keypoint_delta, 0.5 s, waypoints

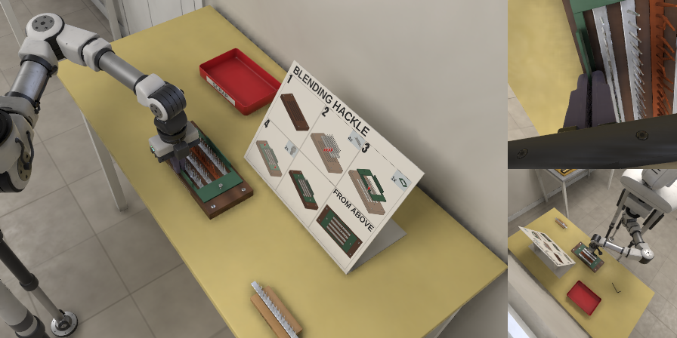R -190 964 790, 0 100 0, 82 0 57, 3. Base. Camera 1008, 0 78 63, 100 0 0

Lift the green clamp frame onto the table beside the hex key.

R499489501504499502497499497 B500500500
